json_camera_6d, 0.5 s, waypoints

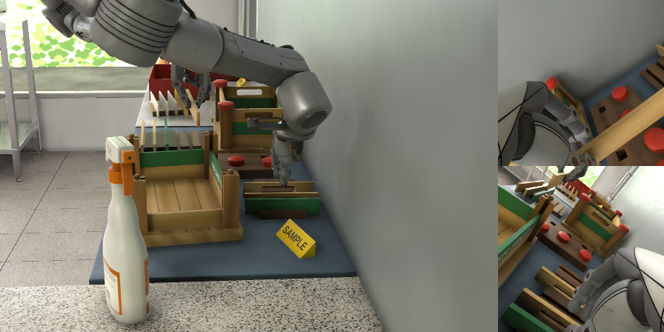R 67 18 1313, -2 87 49, -6 -49 87, 12, tips 16 36 134, 26 65 135, 7 65 135, -11 43 71. L -134 -151 1586, 6 94 34, -99 10 -13, 2, tips 17 -41 134, 26 -59 135, 7 -59 135, -11 -46 60. Base. Camera 1336, 1 -94 -33
{"right": {"position": [0.067, 0.018, 1.313], "rotation": [-0.998, 0.014, -0.064, -0.062, -0.490, 0.870], "gripper": 0.012, "thumb": [0.016, 0.036, 0.134], "index": [0.026, 0.065, 0.135], "middle": [0.007, 0.065, 0.135], "ring": [-0.011, 0.043, 0.071]}, "left": {"position": [-0.134, -0.151, 1.586], "rotation": [0.154, 0.324, -0.934, -0.986, 0.104, -0.127], "gripper": 0.002, "thumb": [0.017, -0.041, 0.134], "index": [0.026, -0.059, 0.135], "middle": [0.007, -0.059, 0.135], "ring": [-0.011, -0.046, 0.060]}, "base": [0.000, 0.000, 0.000]}

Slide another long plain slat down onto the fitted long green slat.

{"right": {"position": [0.069, 0.030, 1.315], "rotation": [-0.998, 0.018, -0.062, -0.062, -0.484, 0.873], "gripper": 0.013, "thumb": [0.016, 0.036, 0.134], "index": [0.026, 0.065, 0.135], "middle": [0.007, 0.065, 0.135], "ring": [-0.011, 0.043, 0.071]}, "left": {"position": [-0.109, -0.101, 1.400], "rotation": [0.174, 0.326, -0.929, -0.984, 0.101, -0.149], "gripper": 0.000, "thumb": [0.016, -0.059, 0.127], "index": [0.023, -0.050, 0.132], "middle": [0.006, -0.049, 0.130], "ring": [-0.011, -0.046, 0.060]}, "base": [0.000, 0.000, -0.001]}
